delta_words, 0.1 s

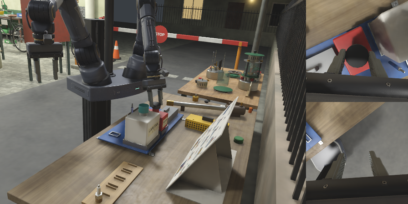R -365 255 878, 0 100 0, -82 0 -57, 48. L 47 431 1148, 16 96 -24, -82 0 -58, 45. Base. Camera 592, 3 35 94, 100 -7 0

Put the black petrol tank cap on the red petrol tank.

R right 0 L left 1 down 2 away 1 close 8 B500500500
